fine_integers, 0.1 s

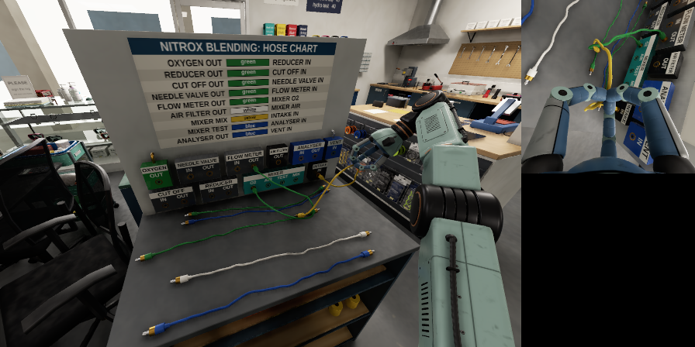R 518 -292 247, 28 60 -75, 94 -3 33, 0, tips 0 -9 134, 4 1 134, -5 5 134. Base. Head -17 32. Camera 69 183 562, 81 -25 -53, -30 -95 0
51794,-29203,24744,-18652,-20344,-9897,0,0,-906,13399,410,52,13353,-506,531,13429,0,0,0,-3027,5529

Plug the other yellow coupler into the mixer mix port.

51790,-29193,24757,-18654,-20347,-9897,0,0,168,12541,-903,-535,12248,901,-464,12218,-1,-313,0,-3019,5531
